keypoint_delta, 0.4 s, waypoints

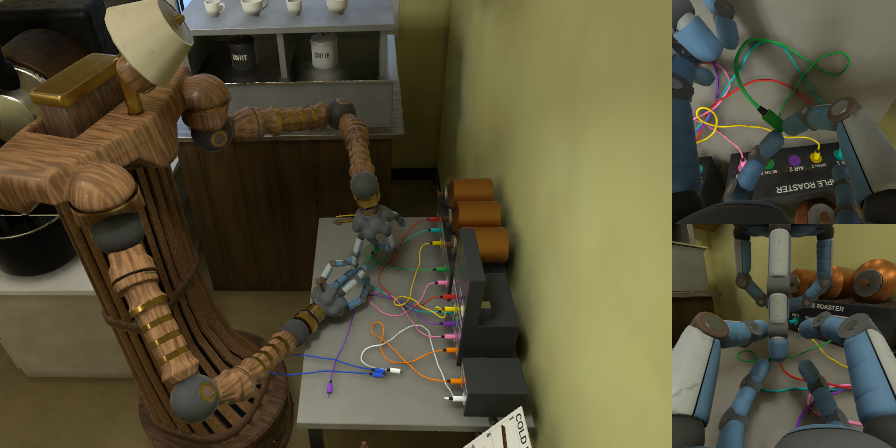R 12 1228 1238, 68 -17 72, 60 70 -40, 56, tips 0 -36 179, 37 0 179, 0 40 178, -38 0 179. L 84 1193 1316, 16 97 16, -69 0 72, 6, tips 0 12 164, 115 0 177, 0 -14 164, -115 0 177. Base. Camera 1328, -3 64 77, 100 5 0

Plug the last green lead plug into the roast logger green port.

R539493538504497491491478506t500508500i492500500m500494500r508500500 L500500500504500496495500505t500474474i500500500m500537459r500500500
